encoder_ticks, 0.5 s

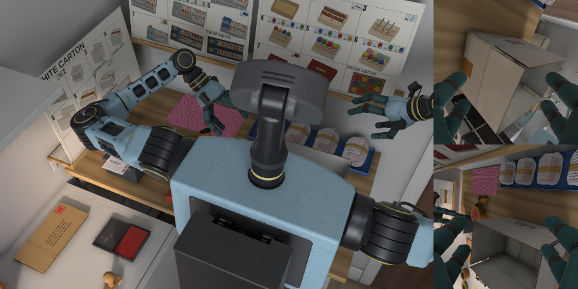R joints 48 56 -28 115 101 -79 134, 466 -139 1184, 20 70 -68, 13 -71 -69, 86, tips 19 -51 131, 19 51 131, -19 51 131, -19 -51 131. L joints 24 70 -21 111 118 -82 134, 402 214 1093, -7 -74 -67, 30 -66 69, 86, tips 19 51 131, 19 -51 131, -19 -51 131, -19 51 131. Torso joints 789. Base. Camera -452 -137 1993, 61 29 -74, 42 -91 -1
2592,2686,1725,3357,3192,1153,3578,86,19,-51,131,19,51,131,-19,51,131,-19,-51,131,2322,2839,1815,3309,3393,1114,3574,86,19,51,131,19,-51,131,-19,-51,131,-19,51,131,789,0,0,2048

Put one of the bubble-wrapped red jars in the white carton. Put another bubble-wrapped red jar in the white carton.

2842,2405,1362,3383,2793,906,3786,85,19,-51,131,19,51,131,-19,51,131,-19,-51,131,2646,2667,1609,3453,2972,931,3654,86,19,51,131,19,-51,131,-19,-51,131,-19,51,131,789,0,0,2048
